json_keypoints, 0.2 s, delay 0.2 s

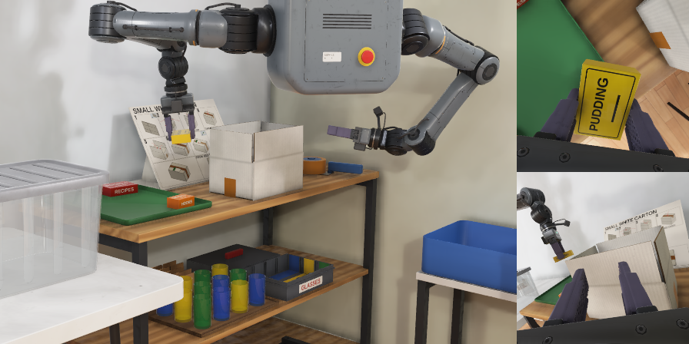R 375 -187 213, 52 85 14, 85 -49 -16, 40. L 403 297 211, 2 -12 -99, -32 -94 11, 56. Base. Camera -1909 893 551, 92 -34 -19, -34 -94 1
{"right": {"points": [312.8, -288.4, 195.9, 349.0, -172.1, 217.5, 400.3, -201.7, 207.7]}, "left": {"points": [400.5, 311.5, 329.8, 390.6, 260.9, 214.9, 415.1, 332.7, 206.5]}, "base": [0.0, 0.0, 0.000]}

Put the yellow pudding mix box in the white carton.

{"right": {"points": [312.9, -288.3, 195.3, 349.0, -171.9, 216.9, 400.3, -201.5, 207.2]}, "left": {"points": [433.1, 206.9, 368.3, 439.2, 150.6, 256.6, 440.0, 221.7, 244.1]}}
